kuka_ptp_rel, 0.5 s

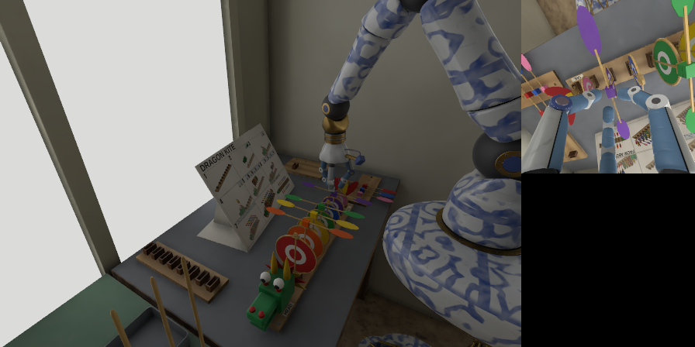R joints 3 29 -18 121 10 34 -65, 412 -125 151, -6 -3 -100, 79 61 -7, 27, tips 0 -20 147, 21 12 147, -17 10 147. Torso joints 571. Base. Camera 186 618 592, 50 -73 -46, -84 -55 -4

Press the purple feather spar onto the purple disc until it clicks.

PTP_REL {A1 2.68, A2 -2.69, A3 2.10, A4 3.11, A5 2.51, A6 -3.41, A7 -3.27}
GRIP(8.2)
SET_thumb({thumb_x 0.0, thumb_y 10.1, thumb_z -0.2})
SET_index({index_x -7.1, index_y -3.7, index_z 0.1})
SET_middle({middle_x 7.4, middle_y -4.8, middle_z 0.2})
